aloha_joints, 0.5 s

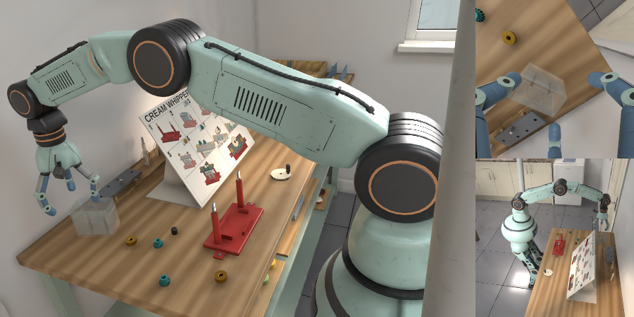R joints -1 57 48 0 69 -19, 675 9 959, 0 -1 -100, 94 34 0, 93, tips 0 -54 147, 47 27 147, -47 27 147. Torso joints 311. Base. Camera 12 470 1421, 38 -79 -49, -91 -40 -7
[-0.015, 1.004, 0.842, -0.008, 1.205, -0.333, 0.65, 0.000, -0.054, 0.147, 0.047, 0.027, 0.147, -0.047, 0.027, 0.147, 0.311, 0.000, 0.000, 0.000]

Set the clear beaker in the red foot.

[0.031, 0.998, 0.902, -0.004, 1.149, -0.395, 0.66, 0.000, -0.054, 0.147, 0.047, 0.027, 0.147, -0.047, 0.027, 0.147, 0.311, 0.000, 0.000, 0.000]
